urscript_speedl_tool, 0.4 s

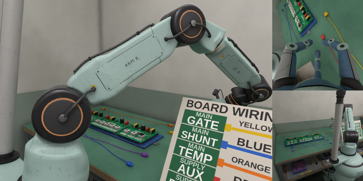R 261 278 756, -58 68 45, 69 70 -16, 32, tips 0 -24 147, 20 12 146, -20 12 146. Base. Camera 401, 0 19 98, 100 -1 0

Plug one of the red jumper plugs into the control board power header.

speedl(in_tool([-0.010, 0.052, 0.069, 0.16, 0.13, 0.76]), a=5)
rq_move(197)
set_thumb([0.000, 0.000, 0.000])
set_index([0.000, 0.000, 0.000])
set_middle([0.000, 0.000, 0.000])
set_base([0.000, 0.000, 0.000])
